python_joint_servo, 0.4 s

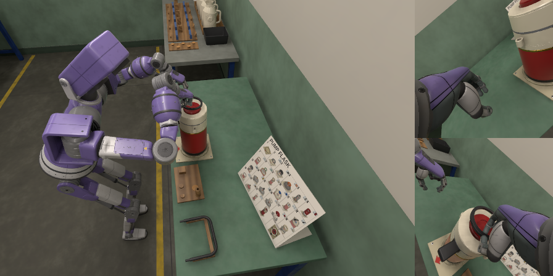R joints 103 13 -61 110 54 -100 52, 464 80 349, -3 -2 -100, 87 50 -3, 0, tips 18 35 106, 19 55 108, 7 46 62, -10 43 56. L joints 26 57 16 119 60 -81 7, 450 371 234, 0 0 -100, -98 18 0, 33, tips 15 -22 124, 24 -71 126, 7 -71 126, -10 -41 66. Torso joints 427. Base. Camera 448 -818 1122, 10 66 -75, 99 -14 0
right.servo_j([1.794, 0.223, -1.061, 1.926, 0.947, -1.742, 0.915])
right.gripper.move(0.000)
right.move_thumb(0.018, 0.035, 0.106)
right.move_index(0.019, 0.055, 0.108)
right.move_middle(0.007, 0.046, 0.062)
right.move_ring(-0.010, 0.043, 0.056)
left.servo_j([0.455, 0.987, 0.284, 2.077, 1.055, -1.414, 0.117])
left.gripper.move(0.033)
left.move_thumb(0.015, -0.022, 0.124)
left.move_index(0.024, -0.071, 0.126)
left.move_middle(0.007, -0.071, 0.126)
left.move_ring(-0.010, -0.041, 0.066)
torso.move(0.427)
base.move(0.000, 0.000, 0.000)

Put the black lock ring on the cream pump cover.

right.servo_j([1.780, 0.226, -1.067, 1.936, 0.932, -1.731, 0.916])
right.move_thumb(0.019, 0.042, 0.103)
right.move_index(0.020, 0.048, 0.103)
left.servo_j([0.454, 0.986, 0.285, 2.077, 1.055, -1.413, 0.116])
left.move_ring(-0.010, -0.041, 0.065)
